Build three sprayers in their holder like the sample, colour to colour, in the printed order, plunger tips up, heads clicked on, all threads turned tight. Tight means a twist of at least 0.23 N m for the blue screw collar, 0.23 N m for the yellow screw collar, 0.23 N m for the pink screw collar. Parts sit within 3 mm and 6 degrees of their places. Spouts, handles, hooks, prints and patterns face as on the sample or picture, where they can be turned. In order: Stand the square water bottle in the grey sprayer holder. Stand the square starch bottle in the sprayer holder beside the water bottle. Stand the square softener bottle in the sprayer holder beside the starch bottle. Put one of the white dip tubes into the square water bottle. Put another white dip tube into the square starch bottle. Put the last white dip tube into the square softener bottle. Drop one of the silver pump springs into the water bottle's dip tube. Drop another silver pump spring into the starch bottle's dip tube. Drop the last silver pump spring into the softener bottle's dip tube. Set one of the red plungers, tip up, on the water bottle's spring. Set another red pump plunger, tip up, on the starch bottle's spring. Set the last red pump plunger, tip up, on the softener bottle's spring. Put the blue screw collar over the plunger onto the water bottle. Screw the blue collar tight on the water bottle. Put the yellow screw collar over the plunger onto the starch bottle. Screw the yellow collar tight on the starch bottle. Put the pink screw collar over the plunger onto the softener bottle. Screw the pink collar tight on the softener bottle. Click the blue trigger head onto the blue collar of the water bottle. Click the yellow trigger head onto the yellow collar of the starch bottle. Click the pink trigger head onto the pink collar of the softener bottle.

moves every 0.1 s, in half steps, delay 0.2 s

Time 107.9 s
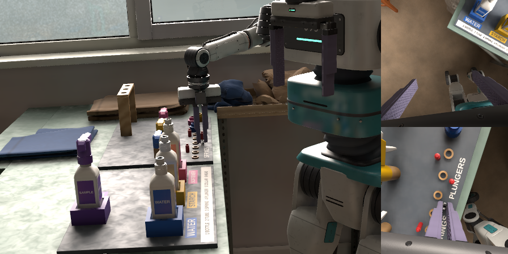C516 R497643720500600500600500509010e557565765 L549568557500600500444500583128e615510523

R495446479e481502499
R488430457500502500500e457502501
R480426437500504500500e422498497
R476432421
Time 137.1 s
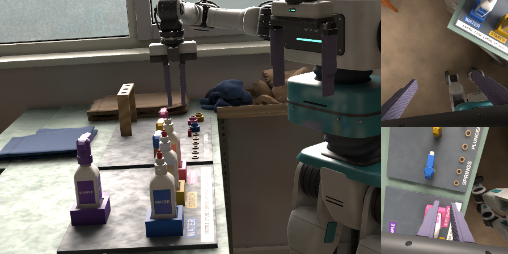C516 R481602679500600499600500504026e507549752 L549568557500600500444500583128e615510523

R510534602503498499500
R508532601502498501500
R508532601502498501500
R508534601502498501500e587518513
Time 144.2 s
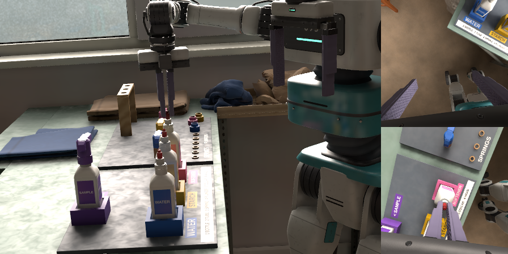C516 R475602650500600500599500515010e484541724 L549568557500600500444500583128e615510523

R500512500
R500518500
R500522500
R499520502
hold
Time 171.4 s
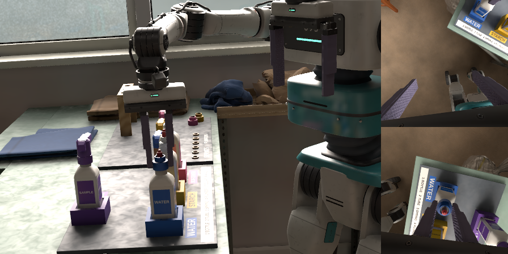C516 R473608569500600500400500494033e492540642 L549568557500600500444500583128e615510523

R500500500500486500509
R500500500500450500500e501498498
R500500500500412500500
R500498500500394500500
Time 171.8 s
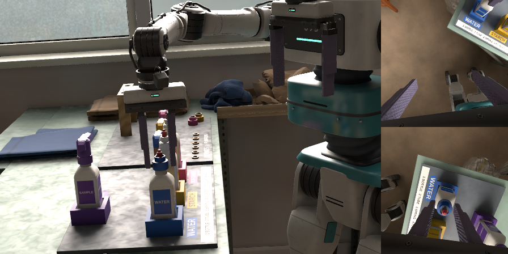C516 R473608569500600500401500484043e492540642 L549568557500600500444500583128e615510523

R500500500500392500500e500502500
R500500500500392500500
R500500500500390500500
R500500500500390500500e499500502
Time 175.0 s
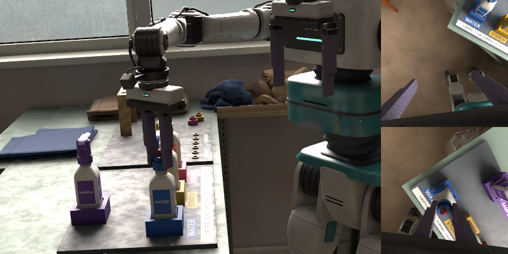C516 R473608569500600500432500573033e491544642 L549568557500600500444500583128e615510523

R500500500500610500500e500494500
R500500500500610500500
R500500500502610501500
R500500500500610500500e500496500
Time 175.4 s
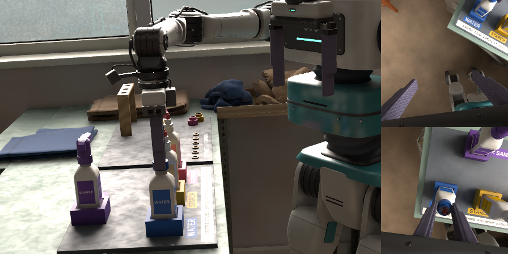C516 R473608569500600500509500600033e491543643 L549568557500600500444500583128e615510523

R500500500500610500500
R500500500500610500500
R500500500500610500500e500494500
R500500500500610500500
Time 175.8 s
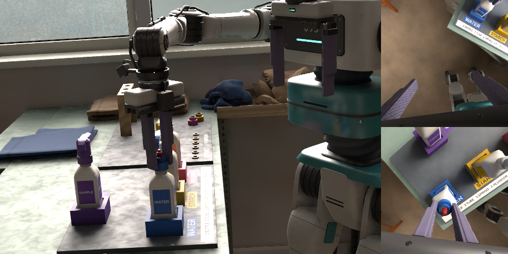C516 R473608569500600500580500560033e491543643 L549568557500600500444500583128e615511523

R500500500500610500500
R500502500500610500500
R500502500500610500500e501494498
R500500500500610500500
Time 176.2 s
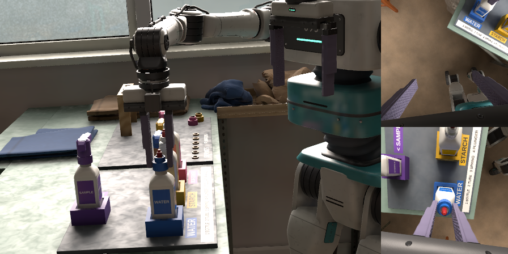C516 R473608569500600500598500481033e491542642 L549568557500600500444500583128e615510523

R500500500500610500500
R500500500500610500500
R500500500500610500500e502494501
R500500500500610500500
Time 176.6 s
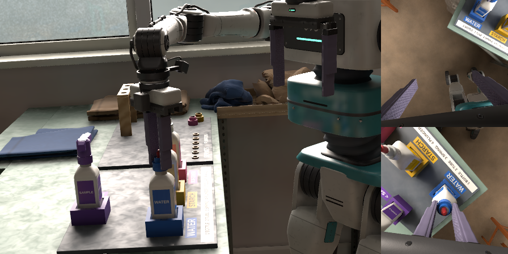C516 R473609569500600500552500415033e491542642 L549568557500600500444500583128e615510523

R498500499500610500500
R498500499500610500500
R500500500500610500500e501490503
R500500500499610502500
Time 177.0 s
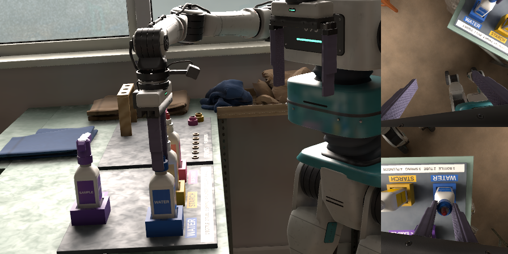C516 R473609569500600500471500404033e492541642 L549568557500600500444500583128e615510523

R500500500499610502500
R498502499500610500500
R498502499500602500500
R500500500499564502500
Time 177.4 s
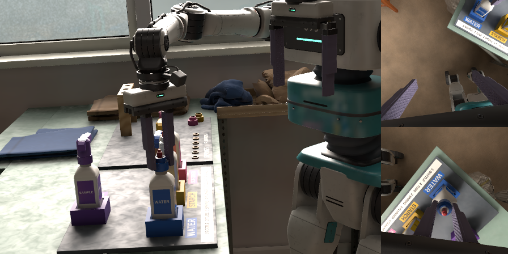C516 R473609569500600500415500448033e492540642 L549568557500600500444500583128e615510523

hold
hold
R498500499500500500500
hold
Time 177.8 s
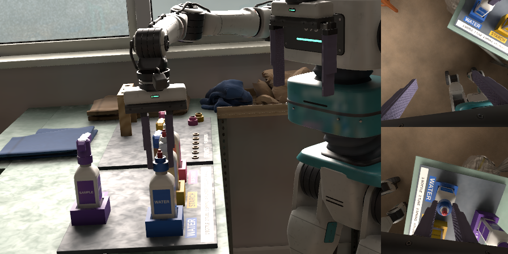C516 R473609569500600500400500494033e492541642 L549568557500600500444500583128e615510523

hold
R500500500500496500510
R500498500500486500500e502492501
R500498500499448502500
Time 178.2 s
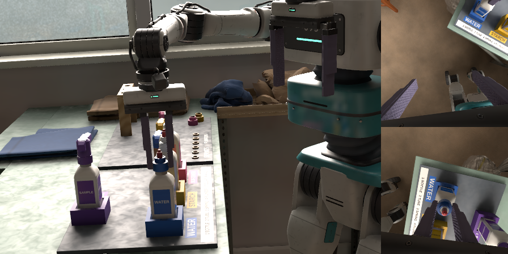C516 R473609569500600500400500494033e492541642 L549568557500600500444500583128e615510523

R500498500499410502500
R500500500500396500500
R500502500500392500500e499504497
R500500500500392500500
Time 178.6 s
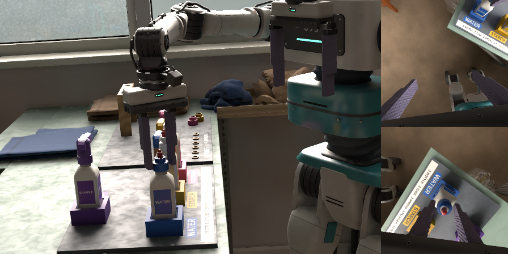C516 R473608569500600500409500458043e492540642 L549568557500600500444500583128e615510523

R500500500500392500500
R500500500502392501500e503498497
R500500500502392501500
R500498500500392500500
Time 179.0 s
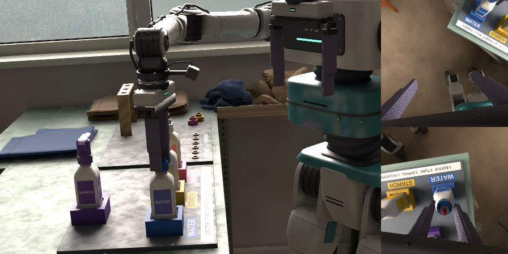C516 R473609569500600500479500402043e491542643 L549568557500600500444500583128e615510523

R500502500500392500500
R500500500500390500500e499500502
R500500500500390500500
R500500500500392500500
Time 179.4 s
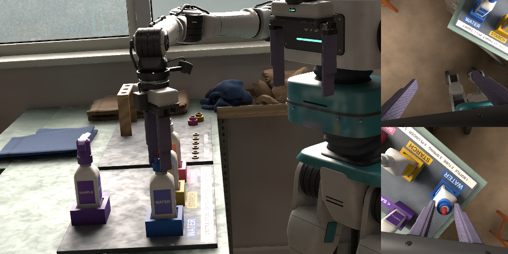C516 R473609569500600500557500418043e491542643 L549568557500600500444500583128e615510523

R500500500500392500500
R500500500500392500500e501498498
R500500500502392501500
R500500500500392500500
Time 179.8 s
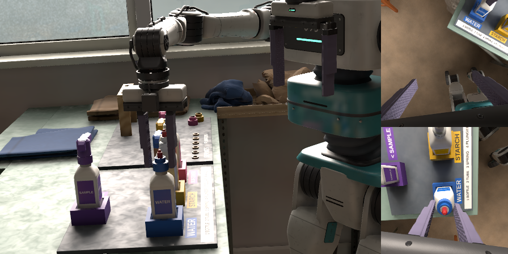C516 R473609569500600499599500487043e491543643 L549568557500600500444500583128e615510523

R500500500500392500500
R499500502500392500500e500496500
R500500500500392500500
R500500500500392500500
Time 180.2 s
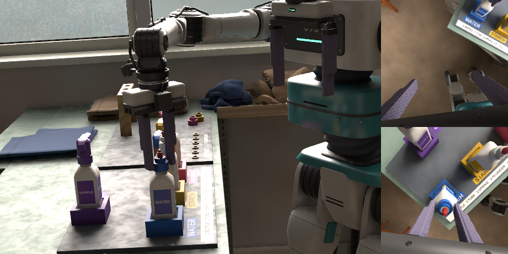C516 R473609569500600500577500564043e491543642 L549568557500600500444500583128e615510523

R500502500500390500500
R498500499500390500500
R500500500500392500500e501500498
R501500498498392499500
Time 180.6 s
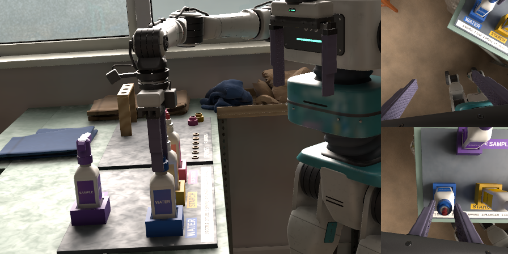C516 R473609569500600500505500600043e491544642 L549568557500600500444500583128e615510523

R501498498498392499500
R500500500500392500500e501498504
R500500500500398500483
R500500500500434500500
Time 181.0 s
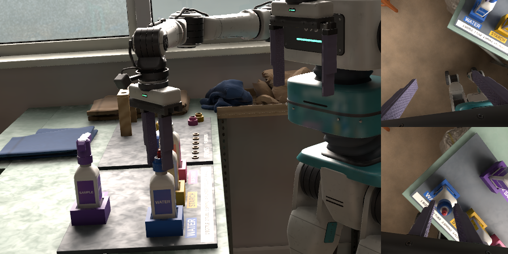C516 R473609569500600500430500572043e491544642 L549568557500600500444500583128e615510523

R500500500500472500500
R500500500500492500500
hold
hold
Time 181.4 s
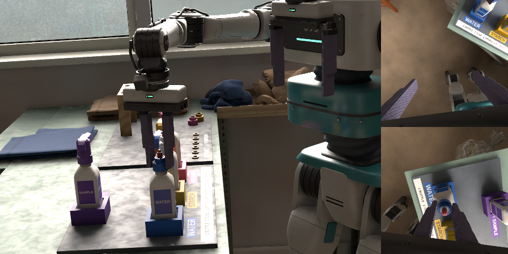C516 R473609569500600500407500537033e491544642 L549568557500600500444500583128e615510523

R500500500500500500492
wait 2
R500500500500544500500
R500500500500590500500e500494500
R500500500500606500500
R500500500500606500500
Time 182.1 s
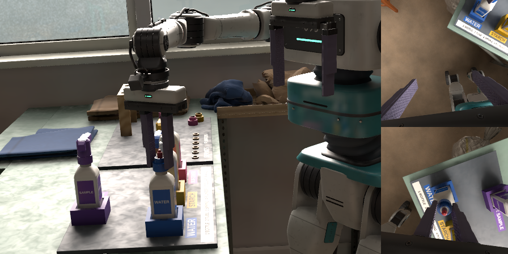C516 R473609569500600500418500557033e491544642 L549568557500600500444500583128e615510523

R500500500500606500500
R500500500500606500500e499496502
R500500500500606500500
R500500500500606500500
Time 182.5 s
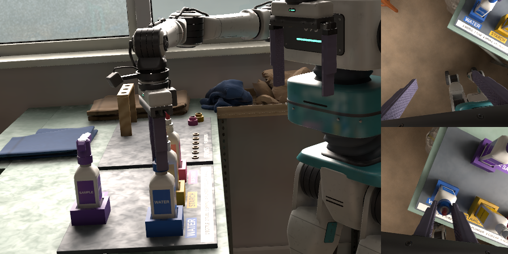C516 R473609569500600500475500597033e491544642 L549568557500600500444500583128e615510523

R500500500500606500500
R500500500500606500500e500492500
R500500500500606500500
R500500500500606500500
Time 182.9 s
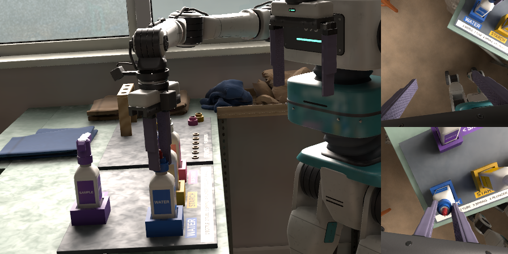C516 R473609569500600500552500585033e491544642 L549568557500600500444500583128e615510523

R500500500500606500500
R500500500500606500500e501492498
R500500500500606500500
R500500500500606500500
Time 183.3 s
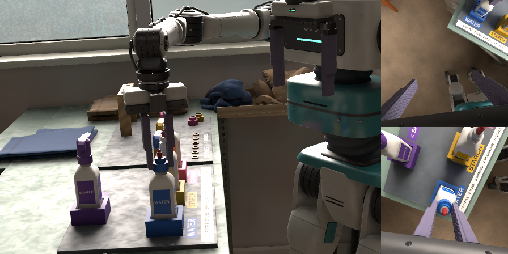C516 R473609569500600500599500511033e491543643 L549568557500600500444500583128e615510523

R500500500500606500500
R498500499500606500500
R498500499500606500500e503492499
R500500500500606500500
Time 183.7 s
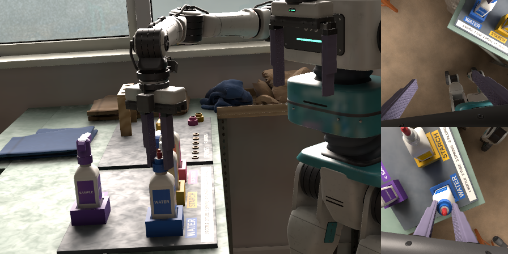C516 R473609569500600500583500444033e491542643 L549568557500600500444500583128e615510523

R500500500500606500500
R500500500500606500500
R500500500500608500500
R500500500500474500500
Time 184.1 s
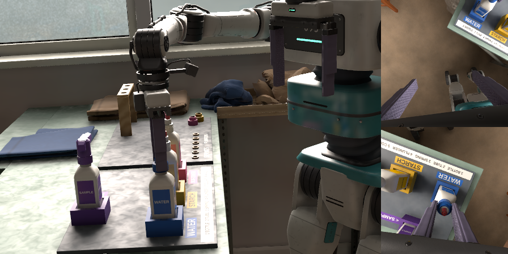C516 R473609569500600500509500400033e491542642 L549568557500600500444500583128e615510523

hold
hold
hold
hold
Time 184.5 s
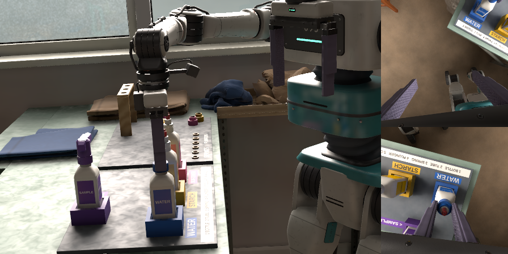C516 R473609569500600500510500401032e491543642 L549568557500600500444500583128e615510523

R500500500500510500500e501492496
R500500500500520500500
R500500500500524500500
R500500500500524500500
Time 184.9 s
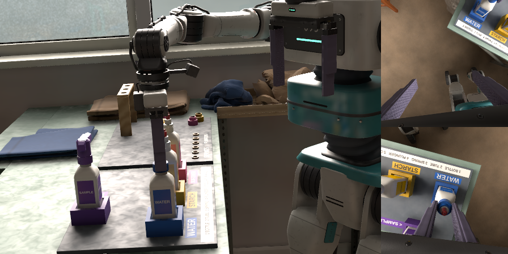C516 R473609569500600500505500400032e491542642 L549568557500600500444500583128e615510523

R500500500500516500500
hold
hold
R500500500500504500515
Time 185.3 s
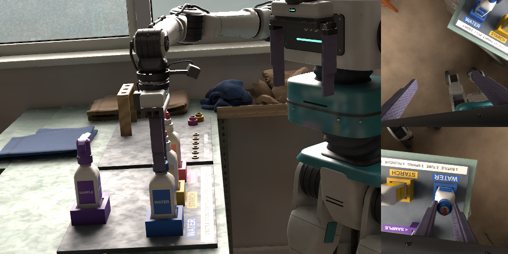C516 R473609569500600500493500400032e491542642 L549568557500600500444500583128e615510523

hold
hold
hold
R500500500500500500500
hold
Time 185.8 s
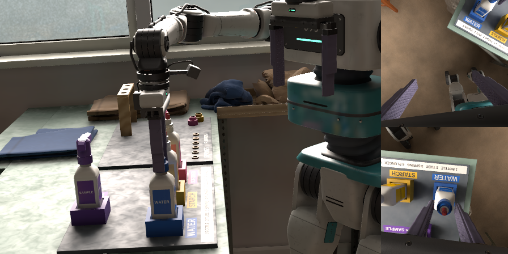C516 R473609569500600500492500400047e491542642 L549568557500600500444500583128e615510523

hold
R500484500500498500500
R500464500500496500500
R499440502500494500500
R501428509500492500500
R504436531500488500500
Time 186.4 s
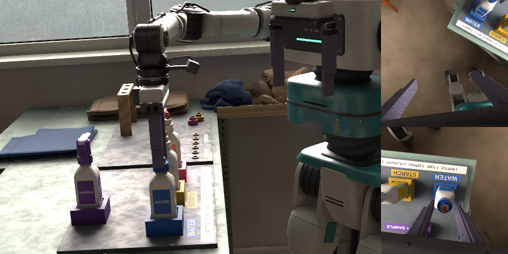C516 R473605569500600500494500400047e492540642 L549568557500600500444500583128e615510523

R506456560500486500500e463466565
R507474586501482498500
R508488601501478498500
R510498608501478498500
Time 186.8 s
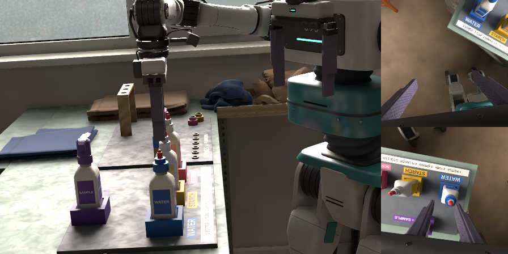C516 R474592576499600500502500400047e488533650 L549568557500600500444500583128e615510523

R511502609503478499500
R511502609503476499500e479500605
R510502608501476498500e487502606
R511502609501478498500e494508604
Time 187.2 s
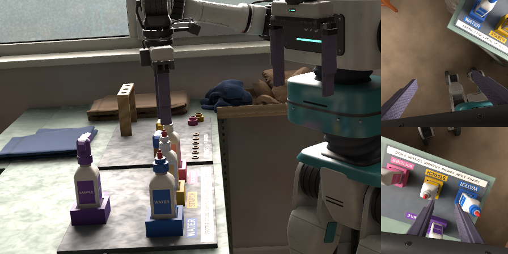C516 R476591599499600499519500402047e479532674 L549568557500600500444500583128e615510523

R511502609503478499500e501512603
R510504608503478499500e509512603
R510504608503476499500
R510506608503476499500
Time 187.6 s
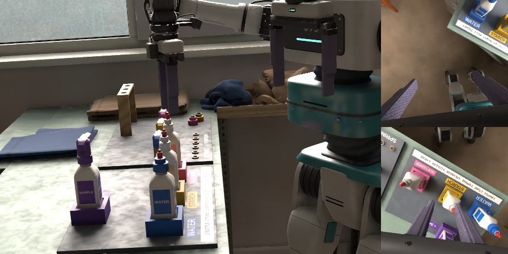C516 R479591623499600499536499407047e478533698 L549568557500600500444500583128e615510523

R510506608503478499500
R511510609503478499500
R511512609503476499500
R510514608501476498500
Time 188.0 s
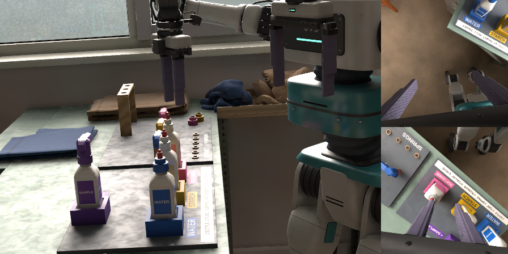C516 R481592646499600499551500414047e483537721 L549568557500600500444500583128e615510523

R510516608503478499500
R510520606503478499500
R508522605503478499500
R509522603503478499500
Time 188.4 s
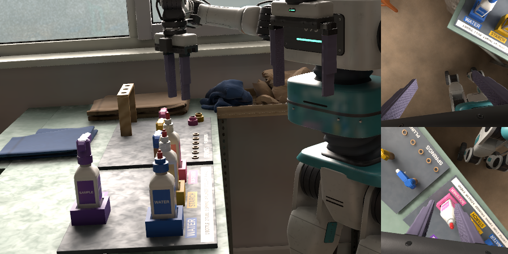C516 R483594667500600499564499423047e497545742 L549568557500600500444500583128e615510523

R511524604502478501500e600538560
R511526604502478501500
R509526603500476500500e608522542
R509524603501476498500e612496537
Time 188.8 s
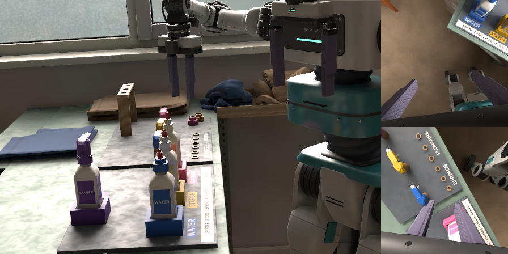C516 R486600693500600500577500437047e518553758 L549568557500600500444500583128e615510523

R509524603502478501500e608476525
R508524605502478501500
R508524605502478501500
R509526603502476501500
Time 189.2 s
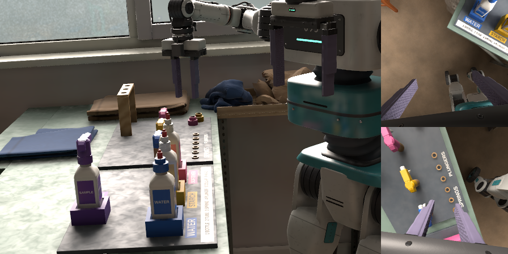C516 R488605716500600499587499451047e542553766 L549568557500600500444500583128e615510523

R509524603502476501500e563508497
R511524604502478501500e555510495
R509524603502478501500e543508494
R509526603502476501500
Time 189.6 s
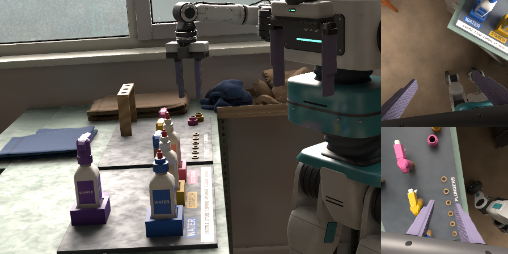C516 R491611739500600499594500467047e560554766 L549568557500600500444500583128e615511523

R509526603502476501500
R509524603502478501500
R509526603502478501500e507504498
R509530603502476501500e496508501
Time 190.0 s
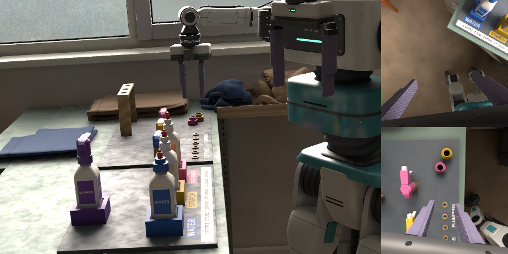C516 R493616762500600499599500483047e568555765 L549568557500600500444500583128e615510523

R509534599502478501500e491510501
R507544581502480501500
R503554561502484501500
R499550532502488501500
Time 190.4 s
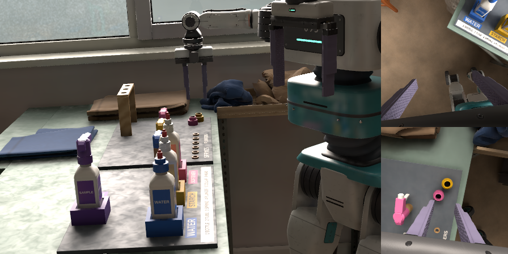C516 R495623785500600499600500500047e568556765 L549568557500600500444500583128e615510523

R498538510
R497522501502498501500
hold
hold
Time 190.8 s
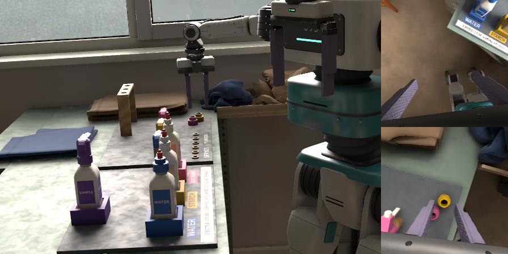C516 R496634793500600499600500509047e565559765 L549568557500600500444500583128e615510523

hold
R500512500
R500524500
R500534500
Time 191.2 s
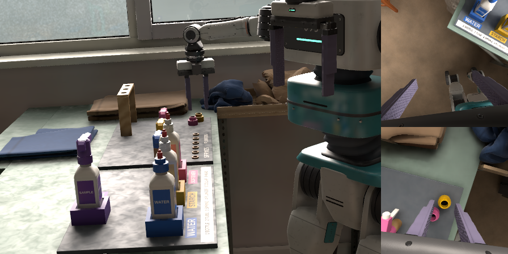C516 R496635793500600500600500509047e565559765 L549568557500600500444500583128e615510523

R500538500
R501532498
R498522499
R500512500
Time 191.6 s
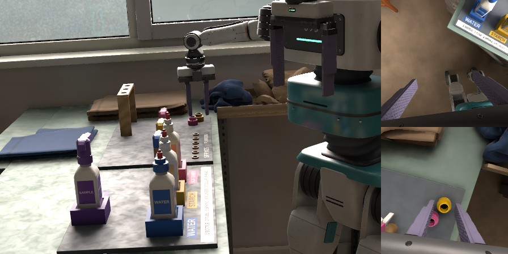C516 R496641793500600500600500509047e564561765 L549568557500600500444500583128e615510523

hold
hold
hold
R500500500500500500478
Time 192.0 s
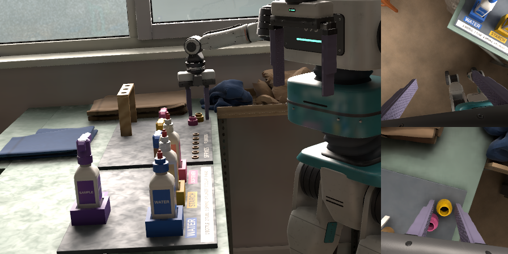C516 R496645793500600500600500509047e564562765 L549568557500600500444500583128e615510523

hold
hold
hold
hold
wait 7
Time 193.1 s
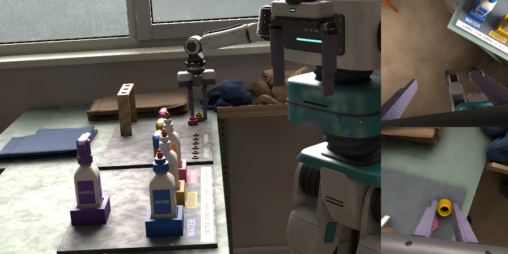C516 R496645793500600500600500509033e564562765 L549568557500600500444500583128e615510523

R500500500500500500490
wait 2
R500492500500498500500
R500484500500496500500
R500482500500496500500
R501482498500496500500e504500499
R500482494500496500500
